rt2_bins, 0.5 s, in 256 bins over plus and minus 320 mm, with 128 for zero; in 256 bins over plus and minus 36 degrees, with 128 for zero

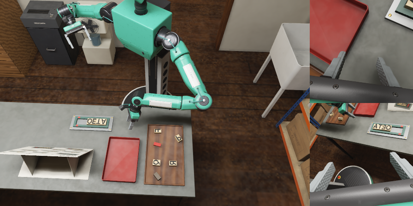R 360 -253 385, 26 72 -65, 88 -46 -15, 110. L 527 249 103, 44 -6 -90, -60 -76 -24, 62. Base. Camera 1016 796 1405, -45 -33 -83, -59 81 0

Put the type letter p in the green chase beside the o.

0 128 128 128 128 128 128 0 105 178 125 108 129 150 112 128 128 128
